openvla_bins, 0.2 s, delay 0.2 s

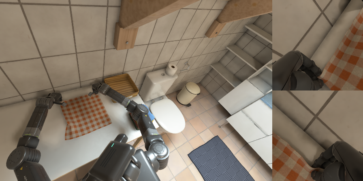R -349 18 1152, -28 52 80, -54 -78 32, 0, tips 15 41 124, 21 54 126, 4 48 125, -13 47 122, -27 49 110. L -586 90 1025, -26 51 82, 0 85 -53, 0, tips 14 -43 124, 21 -56 126, 4 -52 125, -13 -48 122, -27 -50 109. Base. Camera 994, 23 -60 -76

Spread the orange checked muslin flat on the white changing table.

128 128 128 128 128 128 0 128 128 128 128 128 128 128 128 128 128 128 128 128 128 128 128 128 128 128 128 128 1 128 128 128 128 128 128 128 128 128 128 128 128 128 128 128 128 128 128
